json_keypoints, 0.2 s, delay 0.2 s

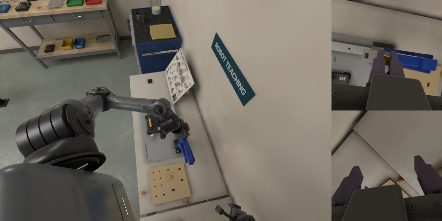R 390 -220 971, 6 -7 -100, -77 -64 0, 94. L 414 220 1064, 47 -15 -87, -31 -95 0, 11. Base. Head 61 61. Camera 191 57 1782, 23 42 -88, 88 -48 0
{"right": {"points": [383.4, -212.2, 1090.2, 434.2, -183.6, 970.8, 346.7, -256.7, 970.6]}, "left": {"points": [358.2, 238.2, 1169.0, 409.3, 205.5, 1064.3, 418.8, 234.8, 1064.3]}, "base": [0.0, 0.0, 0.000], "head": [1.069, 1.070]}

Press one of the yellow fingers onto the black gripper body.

{"right": {"points": [383.9, -213.3, 1090.6, 434.7, -184.8, 971.2, 347.2, -257.8, 971.0]}, "left": {"points": [357.9, 239.0, 1165.7, 410.9, 210.7, 1061.3, 417.1, 230.0, 1061.2]}, "head": [1.067, 1.070]}
